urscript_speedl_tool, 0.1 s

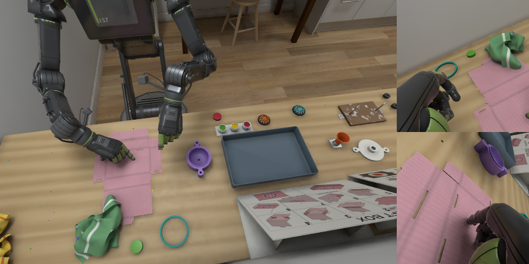R -318 739 320, 0 98 -19, 100 0 -2, 73, tips 11 -13 122, 14 106 123, 6 44 74, -10 40 66, -21 39 60. L -134 615 341, -34 93 -10, -9 8 99, 36, tips 15 -12 112, 16 -82 113, 6 -44 74, -10 -40 66, -21 -39 60. Base. Camera 749, 0 86 51, 100 0 0

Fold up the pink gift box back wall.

speedl(in_tool([0.064, 0.003, -0.009, 0.00, 0.00, 0.00]), a=5) # right
rq_move(69) # right
set_thumb([0.000, 0.000, 0.000]) # right
set_index([0.000, 0.000, 0.000]) # right
set_middle([0.000, 0.000, 0.000]) # right
set_ring([0.000, 0.000, 0.000]) # right
set_little([0.000, 0.000, 0.000]) # right
speedl(in_tool([0.001, 0.003, -0.002, 0.00, 0.00, 0.00]), a=5) # left
rq_move(158) # left
set_thumb([0.000, 0.000, 0.000]) # left
set_index([0.000, 0.000, 0.000]) # left
set_middle([0.000, 0.000, 0.000]) # left
set_ring([0.000, 0.000, 0.000]) # left
set_little([0.000, 0.000, 0.000]) # left
set_base([0.000, 0.000, 0.00])
